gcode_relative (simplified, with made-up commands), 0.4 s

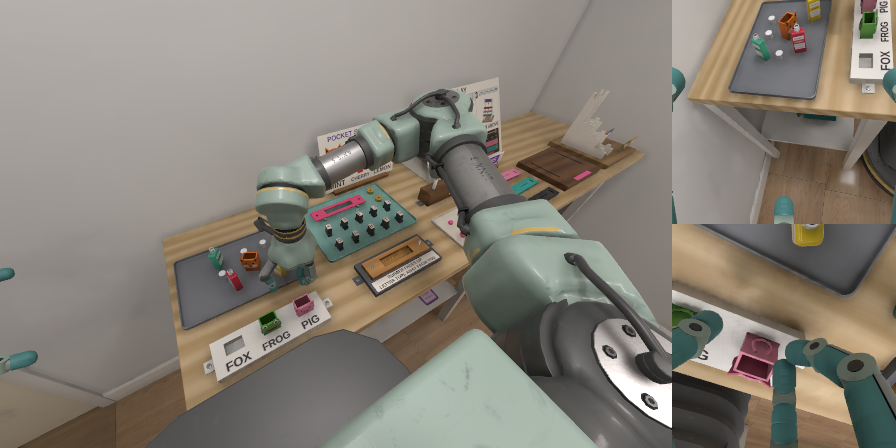R 401 -128 89, 0 0 -100, -12 -99 0, 34, tips 0 -56 146, 8 5 147, -8 5 147. L 449 283 214, 28 -77 -57, -86 -47 21, 142, tips 0 82 147, 71 -41 147, -71 -41 147. Base. Camera 94 -40 577, 60 -36 -72, -51 -86 0

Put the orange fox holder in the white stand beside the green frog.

T1 G91 G1 X93.9 Y35.5 Z7.1 A-0.5 B-0.1 C-14.9 S34.3
T2 G91 G1 X0.3 Y0.3 Z-0.2
